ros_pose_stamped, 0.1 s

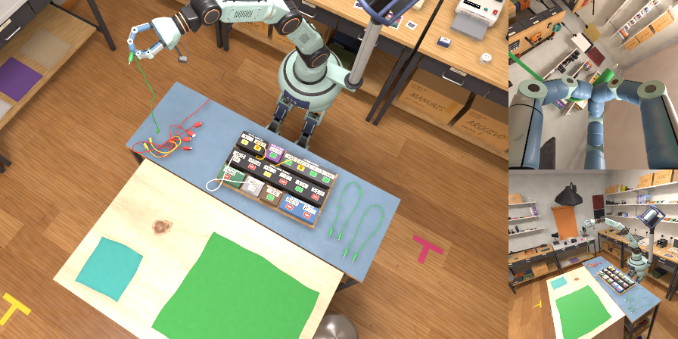R 630 -326 696, 87 -46 -19, 28 14 95, 0, tips 0 -8 134, 5 3 131, -7 7 135. Base. Camera 1095 351 1626, -34 -18 -92, -52 85 2
pose: {position: {x: 0.6302, y: -0.3258, z: 0.6963}, orientation: {x: 0.604, y: 0.480, z: 0.256, w: 0.583}}
gripper: {position: 0.0000}
thumb: {thumb_x: 0.0000, thumb_y: -0.0081, thumb_z: 0.1340}
index: {index_x: 0.0046, index_y: 0.0032, index_z: 0.1307}
middle: {middle_x: -0.0066, middle_y: 0.0073, middle_z: 0.1351}
base: {forward: 0.0000, left: 0.0000, turn_left: 0.000}

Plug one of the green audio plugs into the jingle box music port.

pose: {position: {x: 0.6006, y: -0.3083, z: 0.6730}, orientation: {x: 0.634, y: 0.494, z: 0.236, w: 0.546}}
gripper: {position: 0.0233}
thumb: {thumb_x: 0.0000, thumb_y: 0.0148, thumb_z: 0.1120}
index: {index_x: -0.0194, index_y: -0.0108, index_z: 0.1037}
middle: {middle_x: 0.0214, middle_y: -0.0117, middle_z: 0.1001}
base: {forward: -0.0002, left: 0.0001, turn_left: 0.000}
